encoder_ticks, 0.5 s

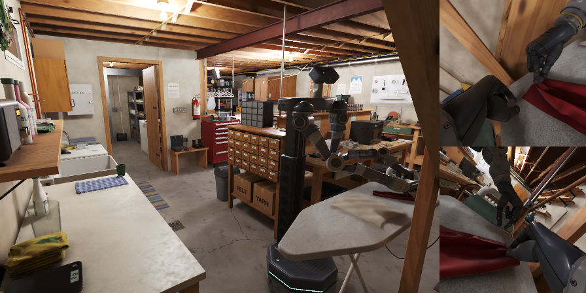R joints -11 46 -30 29 101 -56 -99, 546 166 67, 5 55 -83, 7 83 56, 0, tips 15 40 126, 16 53 126, 6 45 63, -10 43 56, -22 42 51. L joints 64 5 -46 97 34 -56 -31, 512 259 81, 26 -14 -96, -95 13 -28, 0, tips 15 -35 124, 16 -58 126, 6 -44 74, -10 -40 66, -21 -39 60. Torso joints 701. Base. Camera 917 -1456 630, -78 58 -21, 60 80 -1
1918,2573,1705,2377,3195,1415,922,0,15,40,126,16,53,126,6,45,63,-10,43,56,-22,42,51,2779,2108,1526,3154,2437,1414,1693,0,15,-35,124,16,-58,126,6,-44,74,-10,-40,66,-21,-39,60,701,0,0,2048

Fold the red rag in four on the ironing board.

1920,2571,1709,2360,3194,1411,903,0,17,61,119,20,35,119,6,45,63,-10,42,56,-22,42,51,2779,2108,1526,3154,2437,1414,1694,0,15,-35,124,16,-58,126,6,-44,74,-10,-40,66,-21,-39,60,701,0,0,2048
